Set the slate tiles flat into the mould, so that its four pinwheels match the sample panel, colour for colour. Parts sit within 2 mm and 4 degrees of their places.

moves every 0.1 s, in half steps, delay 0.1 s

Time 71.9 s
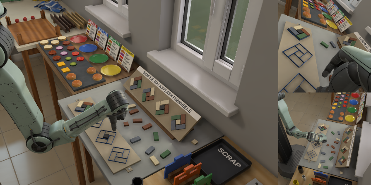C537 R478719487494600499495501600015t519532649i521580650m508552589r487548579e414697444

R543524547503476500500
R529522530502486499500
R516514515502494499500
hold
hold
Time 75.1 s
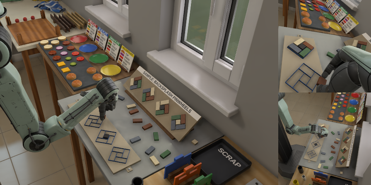C537 R455718498483598493514510599008t520537648i521576650m508552583r487550574e394701441

R464520502497512505500t500503499
R482514500i500497499
hold
R501500502501500502500
hold
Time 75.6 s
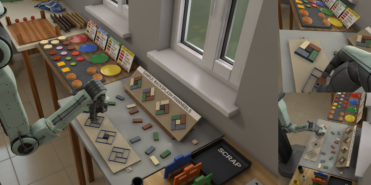C537 R448721498479598492521512597008t520537648i521576650m508552583r487550574e389701439

R500502500
R500506500
R500512500
R500514500502498499500
R500510500
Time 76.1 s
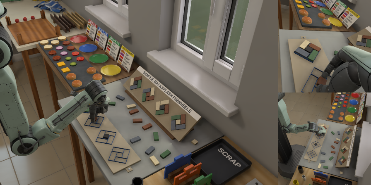C537 R448723499479597493521512597008t520537648i521576650m508552583r487550574e388701439

R503506503
R503504503500500497500t500502500i500498500
R499504498508500488500t500501500i500499500
R493506495514500480500t500501500i500501500
R493504495510500484500t500500499
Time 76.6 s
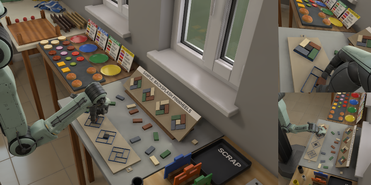C537 R448725499485599497521506598009t520536649i521575650m508552583r487550574e382701436

Ri500502500
R501500502502500499500t500499500
Rt500498500i500502500
R500500500
Rt499498500
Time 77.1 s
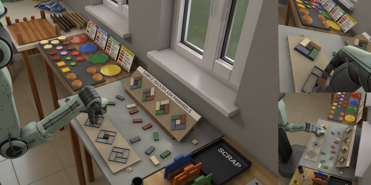C537 R448725499491600500521502598011t520535648i521578650m508552583r487550574e380700435

Ri499501500m500500502r500499502
Ri499501500m500500503r500499504
Rt500499500i499501500r500499504
Ri500501500m500500503r500500503
R500498500m500500503
